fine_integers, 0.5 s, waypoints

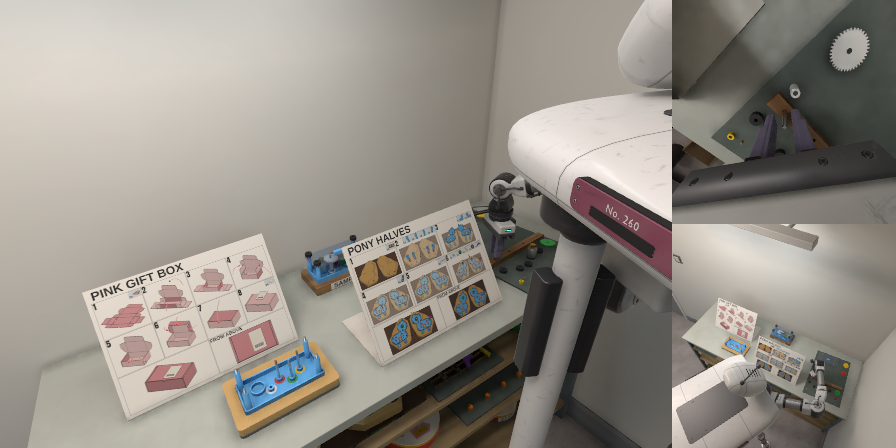R 726 -39 58, 0 0 -100, 100 4 0, 22. Base. Camera -270 436 730, 89 2 -46, -3 -100 -9
72597,-3944,5760,-21720,-22689,66,2184,0,0,0

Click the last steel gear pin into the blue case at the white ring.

72614,-3940,4867,-21591,-22768,-4,0,2,0,-1
